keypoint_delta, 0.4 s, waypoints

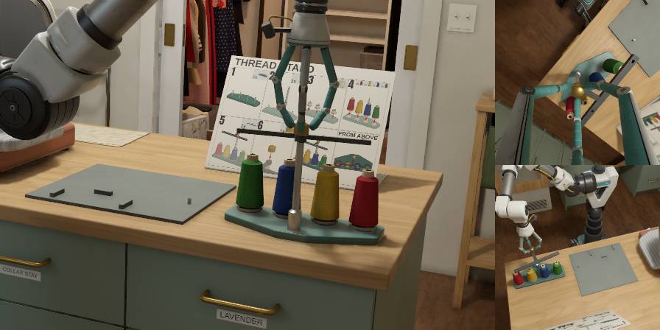R 116 294 1475, 0 100 0, 11 0 99, 32, tips 0 -22 199, 19 11 199, -20 11 199. Base. Camera 1414, 1 25 97, 100 -6 0

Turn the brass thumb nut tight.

R500503500535500502467500497t500500500i500500500m500500500 B500500500
